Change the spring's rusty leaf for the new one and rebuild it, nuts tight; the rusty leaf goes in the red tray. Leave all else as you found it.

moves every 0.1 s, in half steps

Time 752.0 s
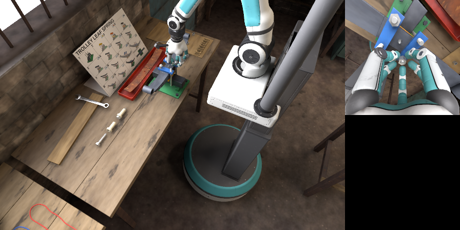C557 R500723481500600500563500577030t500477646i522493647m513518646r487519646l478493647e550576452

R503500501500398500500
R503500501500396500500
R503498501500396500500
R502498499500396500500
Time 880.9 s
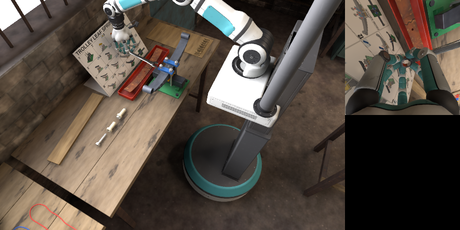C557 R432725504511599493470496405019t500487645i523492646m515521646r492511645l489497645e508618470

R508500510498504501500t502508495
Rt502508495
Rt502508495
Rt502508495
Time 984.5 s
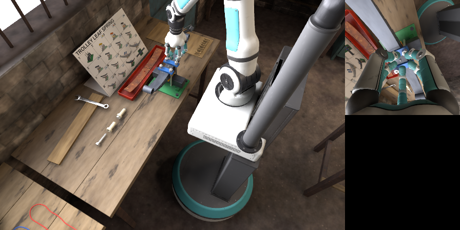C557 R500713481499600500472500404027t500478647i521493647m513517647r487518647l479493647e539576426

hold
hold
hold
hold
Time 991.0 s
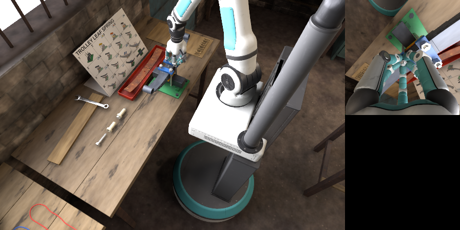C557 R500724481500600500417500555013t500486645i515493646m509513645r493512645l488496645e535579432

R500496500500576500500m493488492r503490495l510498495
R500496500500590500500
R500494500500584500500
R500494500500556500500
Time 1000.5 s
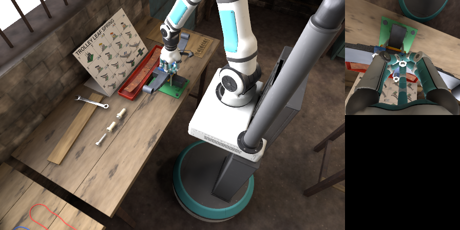C557 R493724468500600500407500464013t500486645i513495645m510511646r492513646l486496645e533578426

R503496501500598500500i489505493l510503494
R503496501500596500500i489506493r506486491
R503496501500584500500
R503496501500568500500i489508493m488492492r505485491l510501494
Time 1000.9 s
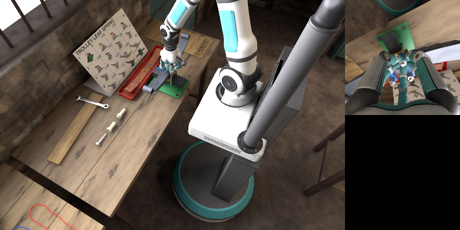C557 R493724468500600500405500531013t500487645i513494645m511510645r493514646l486496644e533578426

R503496501501540502500
R503496501501516502500i490509493m487493493r503484492l510500495
hold
hold
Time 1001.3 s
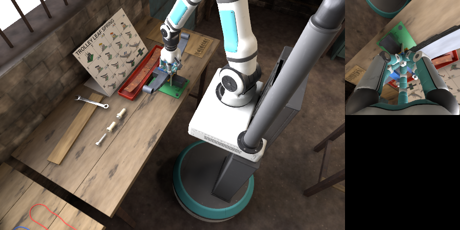C557 R493724468500600500412500548013t500487645i513494645m511510645r493514646l487495644e533577426

R503496503500540500500i491510493m486494492r503483491
R503496503500578500500
R503496503500582500500
R501496504500568500500i491511493m484495492r506484490l508502496
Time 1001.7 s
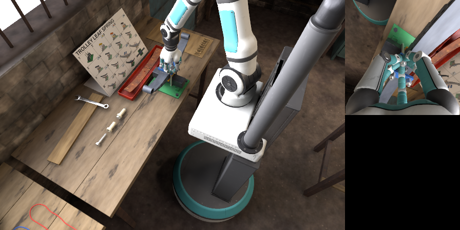C557 R494724467500600500440500580013t500487645i512494645m513509645r490510646l488496644e533578426

R501496504500540500500t501507496r508487491l508501496
R501496504501516502500
Rt501507496m482496491r510487491l508500496
hold
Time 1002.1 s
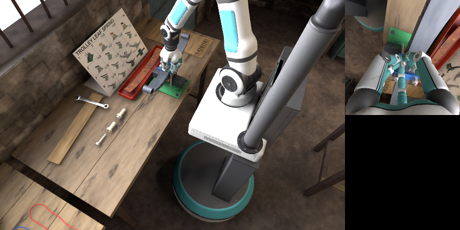C557 R493724467500600500456500590013t500487645i512494645m513509645r489510645l488495644e533577426

R501496504500506500500
R501496504500540500500t501507496r510489491l508499496
R501496504500576500500
R502496506500582500500
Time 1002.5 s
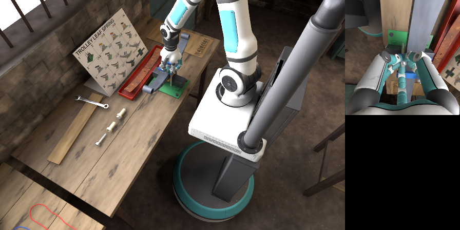C557 R493724467500600500483500598013t500487645i512494645m513509645r490510646l488495644e533578426

R502496506500568500500
R502496506501540502500t501506496i491513493m481496492r510489491l507499497
R502496506501516502500
hold
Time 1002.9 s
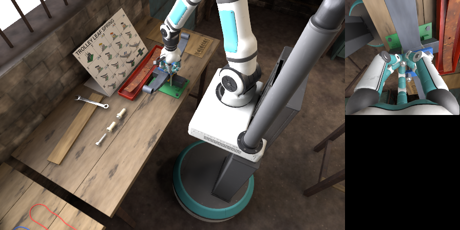C557 R493724467500600500514500599013t500487645i512494645m513509645r490511646l487495644e533578426

hold
R504496505500542500500
R504496505500580500500
R504496505502582499500
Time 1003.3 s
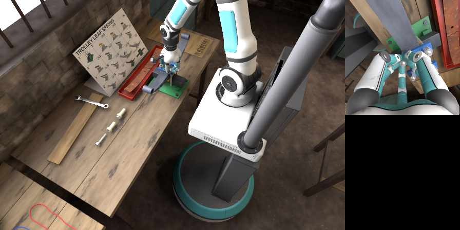C557 R493724467500600499542501591013t500487645i512493645m513509645r490511646l487495644e533578426

R504496505502568499500t501507497r511489492l507498497
R504496505501542502500
hold
R508496504500504500500
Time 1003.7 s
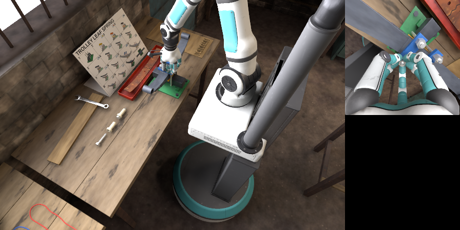C557 R493724468499600500569500573013t500485646i513500645m506513645r491512646l487491645e533577426

Rt501509495i490503494m490491492r511487490l507506496
R504498501500508500500t501510494i490500494m492491493l506508495
R504498501500540500500t501510494i490499495m493491493r511488490l506509495
R504498501500574500500
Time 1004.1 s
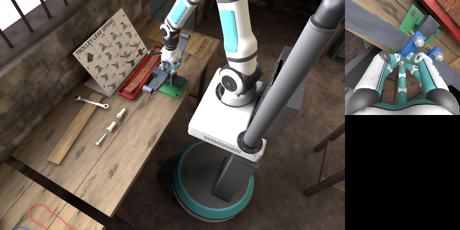C557 R493724468499600500578500563013t500485646i513500645m505512645r491512646l486492645e533577426

R504498501500580500500t501510494m493491493l507509495
R504498499499568498500t501509494r508487490l509508494
R504498499499540498500
R504498499500514500500t501510495i491506494m489494494r504484491l511504494
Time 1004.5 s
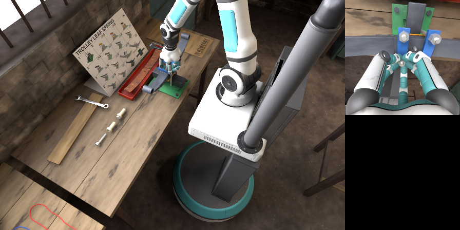C557 R493724468500600500598500520013t500485645i512495645m509510645r495514646l484497645e533578426

hold
Rt501510495m489495494r503483491l511502494
R504498499500506500500
R504498499500540500500t501510494r502482491
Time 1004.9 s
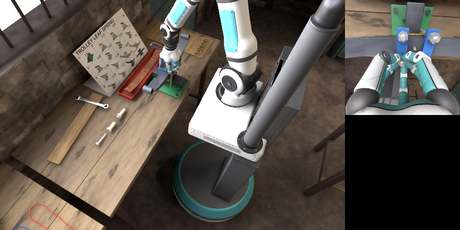C557 R493724468500600500598500518013t500485646i512495645m509510645r495514646l484496645e533577426

R504498499500574500500
R504498499500580500500t501511494i492508494r501481490l512501494
R501498497500568500500t501511494i492506495m491495495r501481491l512499494
R502498499500540500500t501512494m494495496r503485492l512497495
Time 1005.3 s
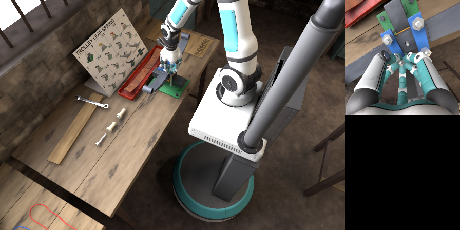C557 R494724468500600500594500465011t500485646i512498644m505511644r493512645l484499645e533577426

hold
Rt501512493i492504495r502485492l513495494
hold
Rt501509495i494503496m496497497r501488494l510496495
Rt500503499i498501499m499499499r500496498l504499499
R500498500500498500500t500499500i501500500m500501500r500501500l499500500
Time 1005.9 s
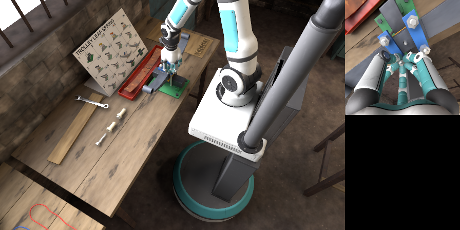C557 R494724468500600500592500460012t500484646i512497645m506511644r493512645l483499645e533577426

Rm500501500
R500498500500498500500t500499500i501500500m500501500r499500500l499499500
R500498500500496500500t500499500i501500500m500501500r499500500
R500500500500494500500t500497500i503499500m501502500r498501500l497498500
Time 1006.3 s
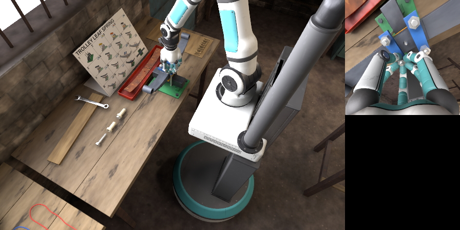C557 R493724468500600500593500462016t500483647i514497645m507513645r492514646l482499646e533577426

R502500499t500493500i507497500m505506500r494505499l494496500
Ri507496501m507508501r493507500l494495501
R502498499i506497501m506506501r495505500l496495501
Ri504498502m504503502r498503501l499497501
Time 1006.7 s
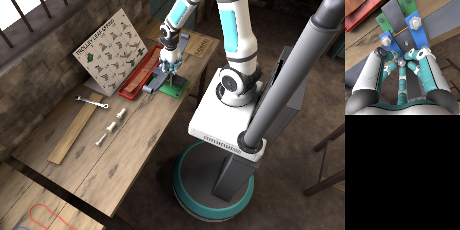C557 R493724468500600500593500464031t500476647i521494645m513519645r486519646l476495646e533577426

R502496499t500498500i504498501m502501501r499501501l499498501
R502480499t500495500i506497501m503504501r497504501l496497501
R499464498498498501500t500492500i509497500m505506500r495506500l493497500
R487454492498488501500t500491500i509497500m505507500r495507500l492497500
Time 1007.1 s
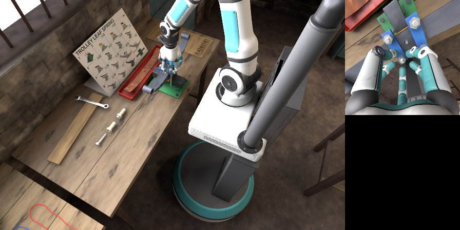C557 R493720468500600500594500465040t500472647i526491647m516523647r484523647l473492647e535576423

R468452486500478500500t500494500i506498500m504505500
R437466475500460500500
R412486466498444501500
R402496461496438501500
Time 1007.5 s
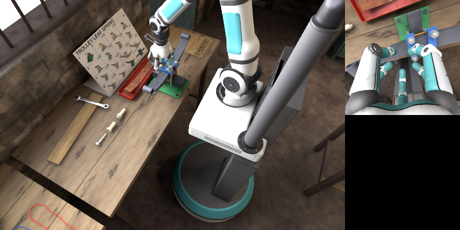C557 R480713463500600500600500493052t500466647i532490647m520527647r480528647l468490647e533576419

R400498460496438501500
R402498460499438503500
R402500460499438503500
R402500461496438501500
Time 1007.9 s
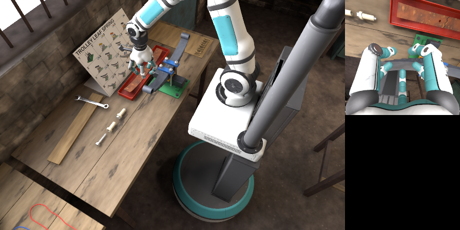C557 R457713454501600499592500540052t500466647i532489647m520527647r480528647l467490647e522580419

R402498461496438501500
R402498461498438501500
R404498461498438501500
R404500461498438501500
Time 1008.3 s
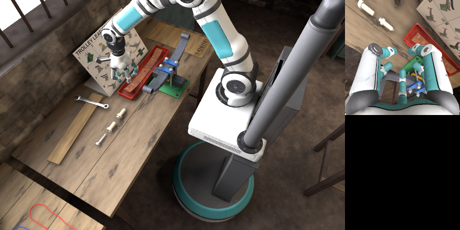C557 R435713445503600497563500578052t500466647i532489647m520527647r480528647l467490647e509587418

R404504461498438501500
R407518462498440501500
R412534466498444501500
R430560473498454501500
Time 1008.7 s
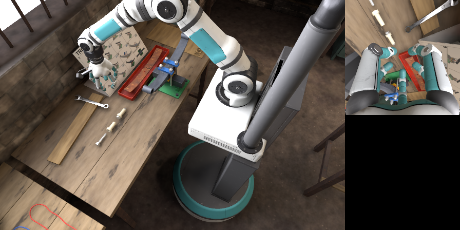C557 R414717437505600498522501598052t500466647i532489647m520527647r480528647l467490647e494599416

R449582479498466501500
R473596490499482503500
R490600497501492502500
R500598500501498502500
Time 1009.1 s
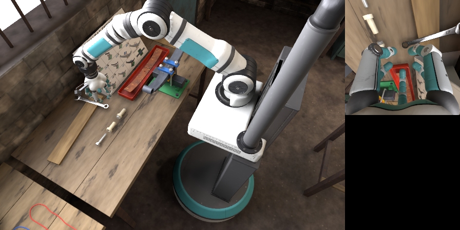C557 R406738434506600498504502600052t500466647i532489647m520527647r480528647l467490647e483614417

R503590501
R505568502
R504542501
R504518501
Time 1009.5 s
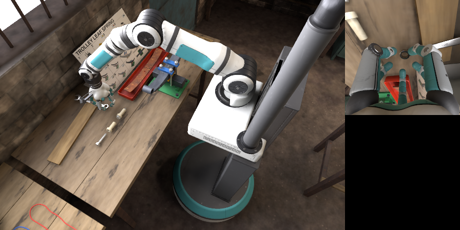C557 R406753434505600498505502600052t500466647i532489647m520527647r480528647l467490647e478624418

R504504501
hold
hold
hold
R503510501
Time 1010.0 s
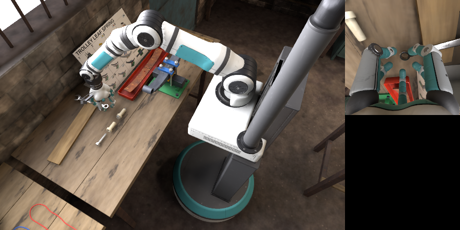C557 R406754434505600498505502600052t500466647i532489647m520527647r480528647l467490647e478624418

R504524501500498500500
R504528501
R504520501
R503510501
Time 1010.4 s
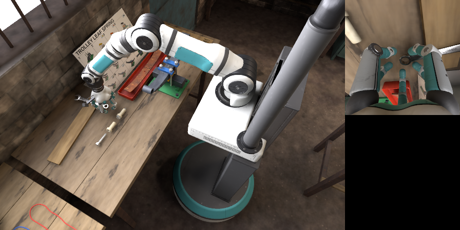C557 R406760434505600498504502600052t500466647i532489647m520527647r480528647l467490647e477628418

hold
hold
hold
Rt500513501i493502500m496494500r504494501l507502501
hold
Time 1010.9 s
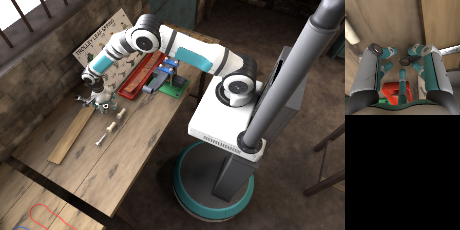C557 R406760434505600498504502600050t500468647i531490647m519527647r481527647l468490647e476628418

Rt500514499r504494501l507502501
Rt500507499r505493500l508502501
Ri498501500m498498500r506492499l509503500
Ri497502500m498497500l510503499
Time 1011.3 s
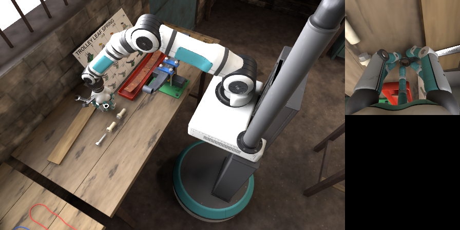C557 R406760434505600498504502600031t500481647i526491647m516522647r486519648l477493649e476628418

Ri496503499m497496499l507502498
Ri495503498
Ri496503498m498495498
Rt500501499i496504498m499495497r501498499
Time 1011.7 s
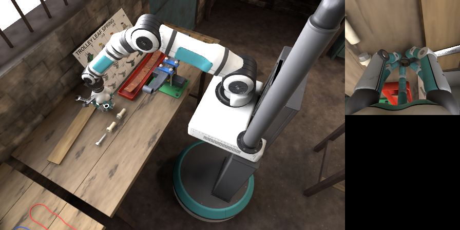C557 R406760434505600498504502600027t500481647i524492647m515522647r489516647l484495647e476628418

Rt500502499i497504498
hold
Rt500499500i500501500m501500500r501500499l502501499
Rt500503498i496502498m498496498r504496497l505502497
Rt500506497i491503496m495492496r507492495l510503495
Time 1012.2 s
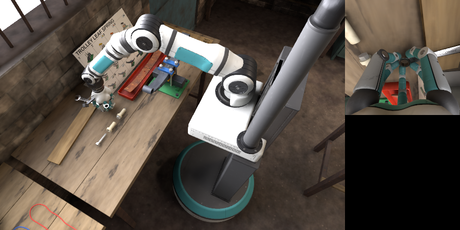C557 R406760434505600498504502600027t500481646i525491647m515522646r489515646l485495646e476628418

Rm496492497r506493496l508503496
Rt500503499i494503498m497494498r504495498l505502498
Ri495504498
hold
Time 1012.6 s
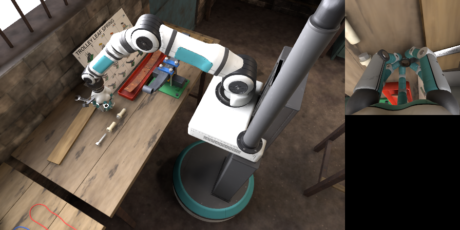C557 R406760434505600498504502600023t500483646i523491646m514521646r490513646l487496646e476628418

hold
hold
Ri495505497m497493497r504497497
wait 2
Rt500506497i490506495m495489495r507494495l508503495
Rt500510495i485508492m491484492r510489492l514504492
Rt500511494i484509491m491483491r511488491l514505491
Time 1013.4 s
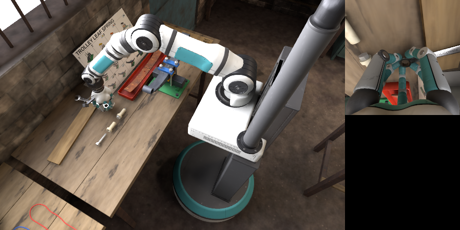C557 R406760434505600498504502600021t500484645i523491646m514521646r490512645l489496645e476628418

Ri484509491
Rt500509495m490483490
Ri483509491r510490492
Rr510491492
hold
R503496501
R503490501
R503482501
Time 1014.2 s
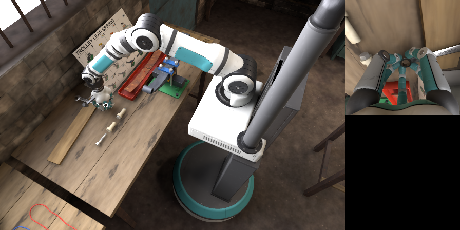C557 R406759434505600498504502600020t500485645i523491646m514521646r491511645l489496645e477627418

R503470501
R504460501i483510490m490482489r511492493l511505493
R504460501
R503466501t501507496i481510489m490481488l510505494
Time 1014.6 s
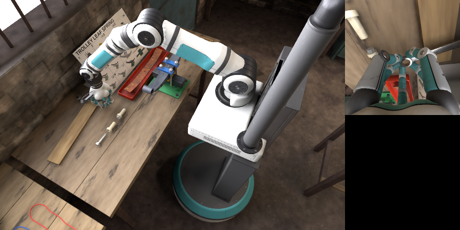C557 R407752434505600498504502600019t500486644i524492646m514521646r492511644l490496644e479622418

R503478501
Rt501509495i478511487m488479486r512491492l511505493
Rt501510494i476512485m487477484r513489490l514506491
Rt501512493i474512483m485475482r514487489l515507490
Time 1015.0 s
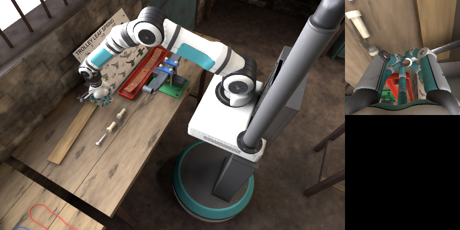C557 R407750434505600498504502600019t500486644i523492646m515521646r492511644l490496644e479621418

R497496499t501511493
R485492494t501511494m486476484r514488489
R470484491t501511494i475512484
R460464488501500502500t501510494m486476483l514506491
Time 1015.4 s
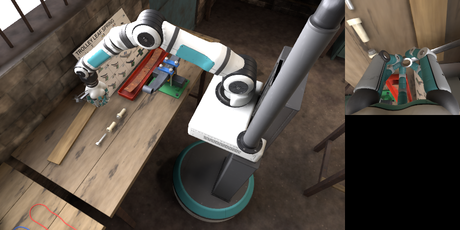C557 R402748432505600498504502600019t500487644i523492646m515521646r492511644l491496644e478623417

R460444488
R478422491
R495406498t501510494l513506492
R503398501
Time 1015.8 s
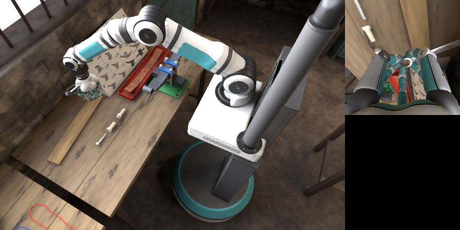C557 R397730431505600498504501600019t500487644i523492646m515521646r492511644l490496644e480618415

R503400503t501510494i475512483r514489490l512506492
R503402501t501510494
R503400501t501510494i475513483m485475482
R506400504t501509494l512506493
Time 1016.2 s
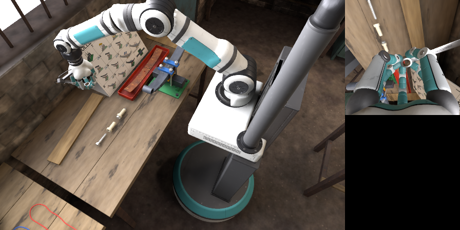C557 R397709431505600498504501600019t500487644i523492646m515521646r492511644l490496644e486608414

R512402511501498502500t502509495l511505493
R522410526501494502500t502509495r514489490
R533418542501490502500t502509495
R545438557499486503500t502509495
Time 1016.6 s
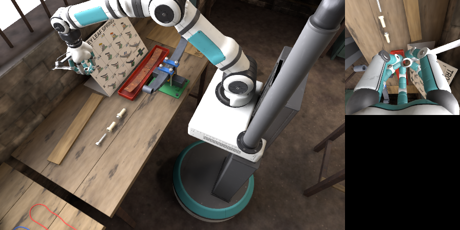C557 R402690438503600499498501600019t500487644i523492646m515521646r492511644l490496644e494599415

R553458569499484504500t502509495r514490490l510505494
R560478577501484504500t502509495i474513482m485475481
R563490578501482504500t502509495
R563496578501480504500t502509495
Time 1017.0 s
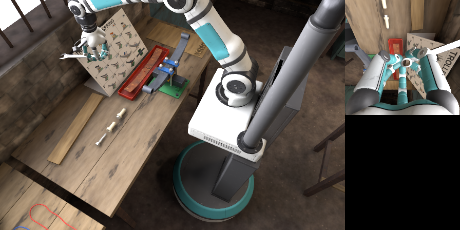C557 R415687454501600499484501599019t500486644i523492646m515521646r492511644l490496644e504591419

R561496579501482504500t502509495l509505494
R561498579501482504500t502509495
R563498578502482506500t502509495l509505495
R563498578500482506500t502509495
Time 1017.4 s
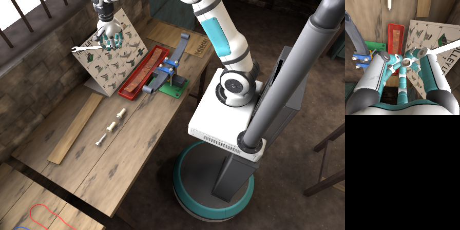C557 R428686471498600500471500596019t500486644i523492646m515521646r492511644l490496644e512587424

R563496578499482504500t502509495i474514482r514491491
R561498579501482504500t502509495m485474481l509505495
R561498579501480504500t502509495
R561496579499480504500t502508495i474514481l508505495
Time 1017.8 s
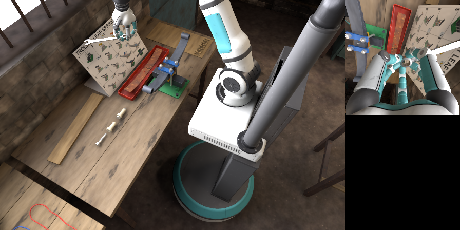C557 R441687489495600499457499590019t500486644i523492646m515521646r492511644l490496644e518585430

R561496579499482504500t502508495
R563498578499482504500t502508495
R562500576499482504500t502508496
R560498577499482504500t502508496r515492491
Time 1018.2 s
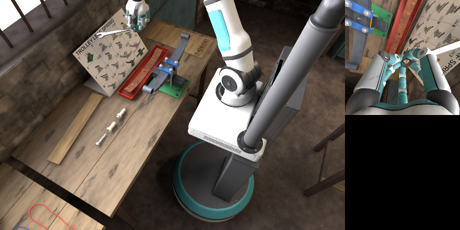C557 R454687506492600497445498583019t500486644i523492646m514521646r492511644l490496644e523586437

R560498577499482504500t502508496l507505496
R560498577499482504500t502508495
R562498576499482503500t502508495
R562498576499482503500t502508495
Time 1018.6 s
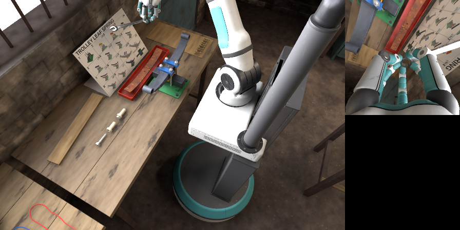C557 R468687523491599494433498575019t500486644i523492646m514521646r492511645l490496645e526589445

R560498577499482504500t502508496
R560498577499482504500t502508496l507504496
R560500577499480504500t502508496
R560506577499480504500t502508496
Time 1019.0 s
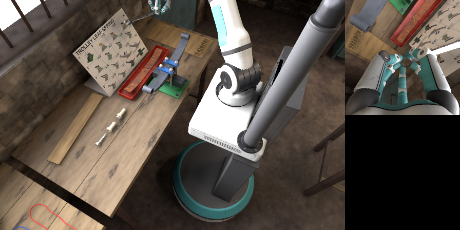C557 R481687540489599492423496564019t500486645i523492646m514521646r492511645l490496645e530596455

R558516571497482503500t502508495
R547538556499488503500t502508495
R536558536501492502500t502508495
R536560507t502508496
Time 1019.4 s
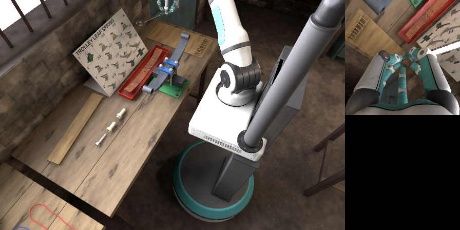C557 R490697552488599490418496557019t500486644i523492646m514521646r492511645l490496645e532606466

R541550484500498500500t502508496
R540530476t502508496
R535514480t502508495
R521504487t502508495
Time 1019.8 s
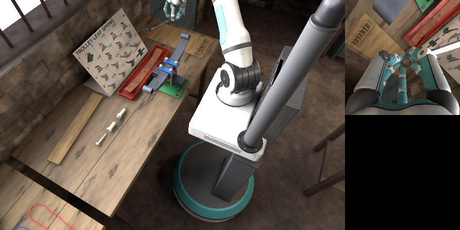C557 R498704548489599490417496556019t500486644i523492646m514521646r492511645l490496645e535603465

Rt502508495
Rt502508496
Rt502508496
Rt502508496
Rt502508495
